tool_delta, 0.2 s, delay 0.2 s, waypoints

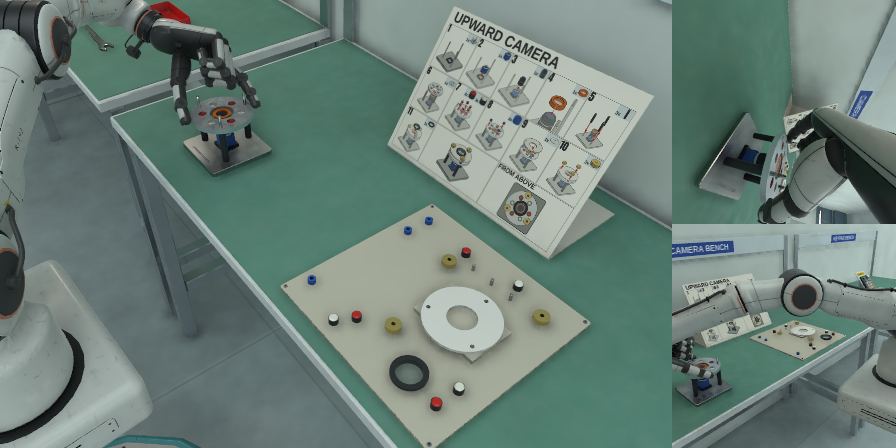R -233 627 1023, 35 60 -72, 91 -1 43, 85, tips 21 -5 176, 23 138 178, 9 64 89, -14 61 79, -31 60 72. Camera 720, 0 68 73, 100 0 0

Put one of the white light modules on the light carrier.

R466500475500500500507t501494500i499506500m500498514r500495508l501496510
